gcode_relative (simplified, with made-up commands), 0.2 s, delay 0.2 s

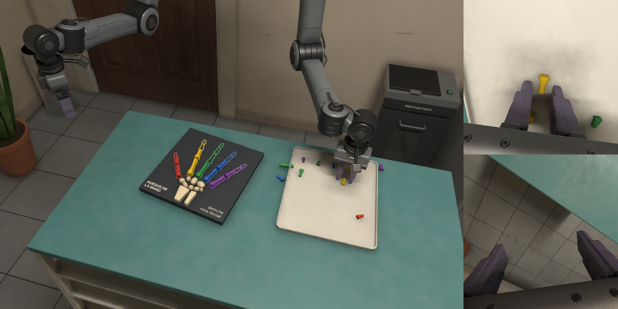R 584 -277 187, 0 0 -100, 52 85 0, 94. L 268 518 19, 0 0 -100, 15 -99 0, 26. Base. Camera 1099 608 892, -60 -36 -72, -51 86 0

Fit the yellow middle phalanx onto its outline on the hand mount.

T2 G91 G1 X-0.3 Y0.4 Z0.1 A0.0 B0.0 C0.0 S0.5
